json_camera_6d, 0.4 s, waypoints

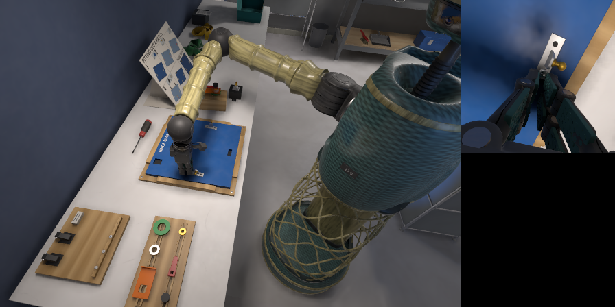R -180 64 1006, -6 64 77, -5 76 -64, 10. Base. Camera 873, 5 -64 -77
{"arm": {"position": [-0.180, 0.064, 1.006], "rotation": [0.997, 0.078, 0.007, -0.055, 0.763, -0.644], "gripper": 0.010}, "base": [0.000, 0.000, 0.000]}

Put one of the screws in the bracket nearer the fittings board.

{"arm": {"position": [-0.172, 0.055, 1.017], "rotation": [0.709, 0.566, -0.421, -0.703, 0.518, -0.487], "gripper": 0.000}, "base": [0.000, 0.000, 0.000]}
